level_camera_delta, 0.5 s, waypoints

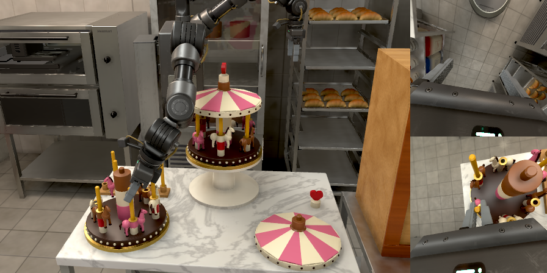R -222 596 956, -50 86 0, 0 0 100, 11. L 378 392 1763, 0 100 0, -1 0 100, 110. Base. Camera 755, -1 40 92, 100 2 0

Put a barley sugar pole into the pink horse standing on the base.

R500500500500500500513 L500500500 B500500500
